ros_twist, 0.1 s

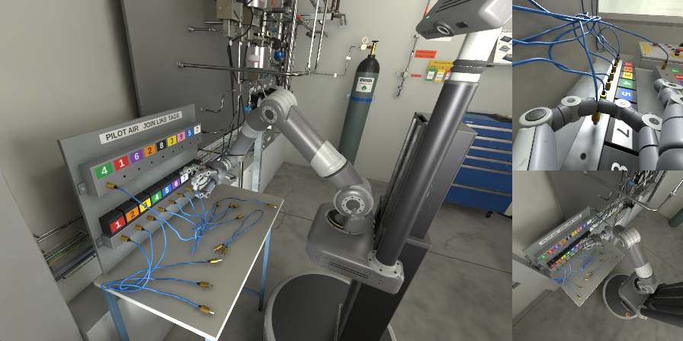R 632 127 851, 14 95 -27, -3 28 96, 0, tips 0 -12 159, 30 94 176, 0 8 161, -30 94 176. Camera 97 750 1353, 36 -82 -45, -90 -43 6

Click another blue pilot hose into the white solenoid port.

twist: {linear: {x: 0.011, y: -0.010, z: 0.000}, angular: {x: 0.00, y: 0.00, z: 0.00}}
gripper: {position: 0.000}
thumb: {thumb_x: 0.000, thumb_y: 0.037, thumb_z: -0.025}
index: {index_x: 0.000, index_y: 0.000, index_z: 0.000}
middle: {middle_x: 0.000, middle_y: -0.049, middle_z: -0.040}
ring: {ring_x: 0.000, ring_y: 0.014, ring_z: -0.009}
